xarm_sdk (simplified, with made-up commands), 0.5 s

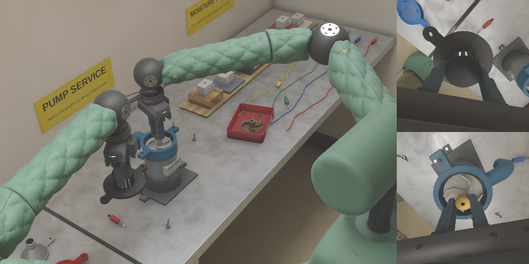R 839 -2 198, 0 0 -100, 100 -2 0, 24. L 682 200 256, 0 0 -100, 73 -69 0, 55. Camera -331 654 1199, 66 -45 -60, -60 -79 -6
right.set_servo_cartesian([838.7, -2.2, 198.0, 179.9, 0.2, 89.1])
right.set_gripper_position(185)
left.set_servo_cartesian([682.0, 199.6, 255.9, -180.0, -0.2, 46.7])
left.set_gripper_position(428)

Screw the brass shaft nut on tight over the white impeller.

right.set_servo_cartesian([831.5, -6.6, 197.7, 179.9, 0.2, 86.3])
right.set_gripper_position(256)
left.set_servo_cartesian([682.1, 199.6, 256.3, -179.9, -0.2, 46.7])
left.set_gripper_position(351)
